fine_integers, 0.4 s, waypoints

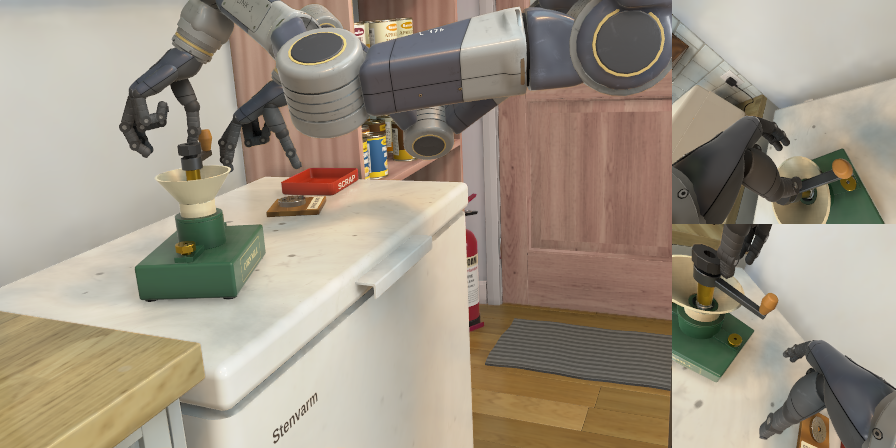R 573 -151 985, 0 0 -100, 100 0 0, 96, tips 15 -12 123, 24 105 124, 6 106 125, -10 40 66, -21 39 60. L 662 13 1052, 0 0 -100, -98 -20 0, 49, tips 17 -13 124, 24 -77 125, 6 -78 126, -10 -40 66, -21 -39 59. Base. Camera 240 1001 1208, 18 -95 -27, -98 -16 -8
57255,-15144,98478,-22187,-22205,13,9600,1504,-1230,12298,2397,10536,12436,608,10632,12533,-1025,3971,6620,-2113,3932,5995,66223,1281,105241,24352,-19795,-40,4922,1673,-1323,12443,2364,-7720,12521,640,-7771,12577,-962,-4040,6623,-2129,-3910,5934,0,0,0

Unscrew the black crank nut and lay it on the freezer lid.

57258,-15100,98484,-22196,-22214,16,9600,1492,-1201,12307,2358,10553,12429,544,10632,12533,-1031,3976,6577,-2079,3937,6013,65924,4520,105235,22473,-21932,4,4660,1339,-1688,12429,2404,-7771,12521,635,-7813,12572,-958,-4060,6626,-2097,-3876,5905,-22,43,0
